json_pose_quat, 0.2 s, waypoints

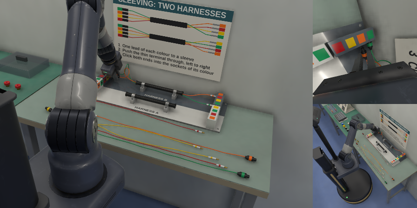R 627 237 45, 50 6 -87, 86 9 50, 14. Base. Camera -381 -430 691, 76 34 -55, 44 -89 6
{"arm": {"position": [0.627, 0.237, 0.045], "rotation": [0.169, 0.646, 0.718, 0.197], "gripper": 0.014}, "base": [0.000, 0.000, 0.000]}

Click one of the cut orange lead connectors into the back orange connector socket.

{"arm": {"position": [0.627, 0.238, 0.043], "rotation": [0.169, 0.646, 0.718, 0.196], "gripper": 0.000}, "base": [0.000, 0.000, -0.001]}
